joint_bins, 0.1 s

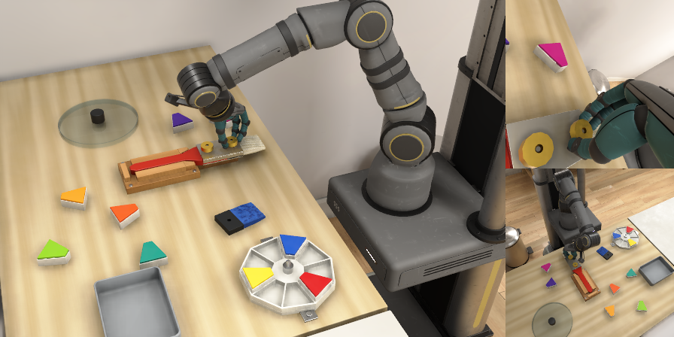R joints 34 19 27 96 -32 97 145, 380 -151 47, 0 0 -100, -83 -56 0, 21, tips 14 22 104, 18 56 106, 4 56 105. Torso joints 347. Base. Camera 716 878 843, -27 -73 -63, -94 35 0

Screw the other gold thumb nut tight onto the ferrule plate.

131 112 131 147 120 104 98 78 128 127 128 128 128 128 128 130 128 128 128 128 128
